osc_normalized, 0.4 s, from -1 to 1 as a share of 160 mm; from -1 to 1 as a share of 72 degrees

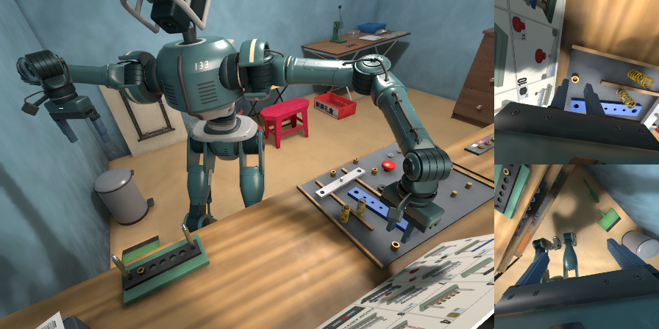R 329 -255 310, 0 0 -100, 0 -100 0, 110. L 397 599 83, 0 -1 -100, -79 -62 1, 30. Base. Camera 829 379 623, -76 -24 -60, -21 97 -13

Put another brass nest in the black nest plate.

[0.000, 0.000, 0.000, 0.000, 0.000, 0.000, -1.00, -0.015, 0.033, -0.118, 0.004, 0.002, 0.000, 0.46, 0.000, 0.000, 0.000]
